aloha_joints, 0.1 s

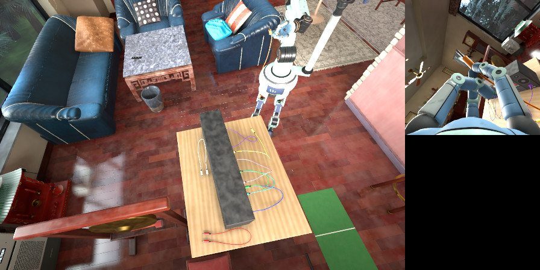R joints -15 -47 138 -107 57 -76, 302 -135 636, 75 -64 16, 12 -10 -99, 14, tips 0 28 102, 7 4 146, -7 5 146. Torso joints 304. Base. Camera 1373 -118 1254, -45 -25 -86, -33 94 -9
[-0.255, -0.812, 2.405, -1.865, 0.995, -1.326, 0.10, 0.000, 0.028, 0.102, 0.007, 0.004, 0.146, -0.007, 0.005, 0.146, 0.304, 0.000, 0.000, 0.000]

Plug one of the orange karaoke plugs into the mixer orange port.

[-0.248, -0.813, 2.405, -1.866, 0.988, -1.324, 0.12, 0.000, 0.028, 0.102, -0.011, 0.003, 0.136, 0.011, 0.003, 0.136, 0.304, -0.004, 0.014, -0.006]
